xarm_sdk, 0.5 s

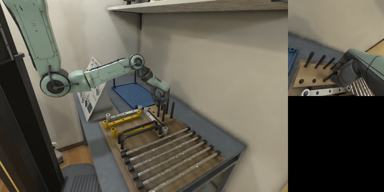R 555 106 126, 6 -1 -100, 99 -12 6, 0, tips 20 40 148, 22 67 150, 8 53 86, -14 48 76. Base. Camera 365 -568 524, 13 88 -46, 99 -12 5
arm.set_servo_cartesian([555.4, 105.5, 126.0, 176.4, 0.2, 82.9])
arm.set_gripper_position(4)
arm.move_thumb(19.5, 40.1, 148.3)
arm.move_index(22.1, 66.6, 150.1)
arm.move_middle(7.8, 52.9, 85.6)
arm.move_ring(-13.8, 48.2, 75.6)
base.move(0.0, 0.0, 0.0)

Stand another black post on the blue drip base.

arm.set_servo_cartesian([555.1, 107.1, 154.2, 176.7, 0.1, 83.7])
arm.set_gripper_position(0)
arm.move_thumb(21.4, 53.8, 144.4)
arm.move_index(24.0, 53.5, 145.4)
arm.move_middle(7.8, 53.1, 79.0)
arm.move_ring(-13.8, 49.6, 70.9)
base.move(0.1, 0.0, 0.0)
